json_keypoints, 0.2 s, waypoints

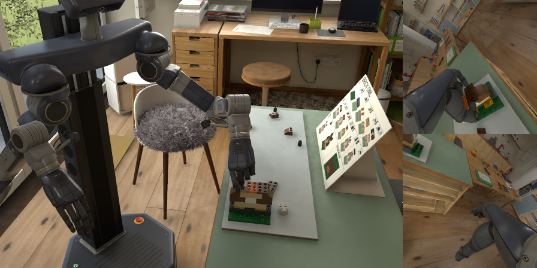R 335 -329 894, 0 0 -100, 100 1 0, 96, tips 15 -12 123, 21 106 124, 4 106 125, -13 107 122, -28 104 102. L 572 82 874, 16 10 -98, -52 86 1, 27, tips 16 -18 107, 16 -75 108, 6 -45 63, -10 -43 55, -22 -42 51. Base. Camera 1083 -692 1601, -56 65 -51, 76 65 0
{"right": {"points": [334.9, -329.3, 1014.5, 276.7, -329.7, 894.6, 392.7, -328.9, 894.4], "thumb": [15.0, -12.0, 123.1], "index": [21.1, 105.6, 124.2], "middle": [4.0, 106.3, 125.3], "ring": [-12.5, 106.7, 121.6], "little": [-28.1, 104.4, 102.2]}, "left": {"points": [552.0, 69.4, 991.5, 559.4, 101.9, 873.9, 583.6, 62.0, 873.6], "thumb": [16.5, -18.3, 106.8], "index": [16.2, -75.4, 107.9], "middle": [6.1, -44.7, 63.2], "ring": [-10.1, -43.2, 55.5], "little": [-21.9, -41.8, 50.7]}, "base": [0.0, 0.0, 0.000]}

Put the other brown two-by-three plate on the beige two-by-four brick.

{"right": {"points": [335.0, -329.2, 1014.5, 276.7, -329.7, 894.7, 392.7, -328.8, 894.3]}, "left": {"points": [554.4, 72.6, 986.4, 565.8, 98.5, 868.8, 581.8, 71.8, 868.6], "thumb": [16.6, -23.3, 105.8], "index": [17.1, -70.2, 106.2], "middle": [6.1, -44.8, 63.2], "ring": [-10.3, -43.5, 55.2], "little": [-21.3, -41.1, 50.9]}, "base": [0.0, 0.1, 0.000]}
